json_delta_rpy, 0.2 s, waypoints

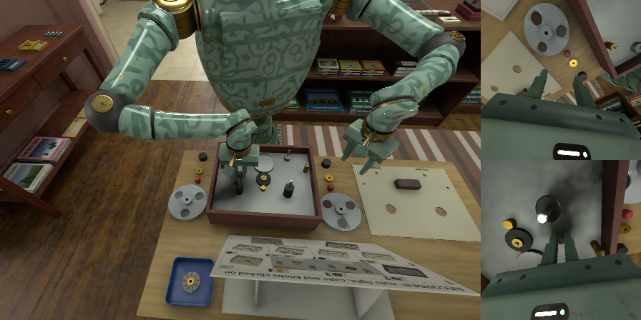R 353 -157 74, 0 -1 -100, -34 -94 0, 14. L 463 153 153, 1 0 -100, -94 -35 -1, 50. Base. Camera 737 -245 671, -58 14 -80, 26 96 -3

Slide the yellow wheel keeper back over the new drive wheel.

{"right": {"position": {"x": -1.0, "y": -1.3, "z": -0.6}, "rotation": {"roll": 0.0, "pitch": -0.1, "yaw": 0.0}, "grip": 0.00}, "left": {"position": {"x": 0.0, "y": -0.7, "z": 0.2}, "rotation": {"roll": 0.0, "pitch": 0.2, "yaw": 0.2}}, "base": {"forward": -0.1, "left": -0.3, "turn_left": 0.0}}
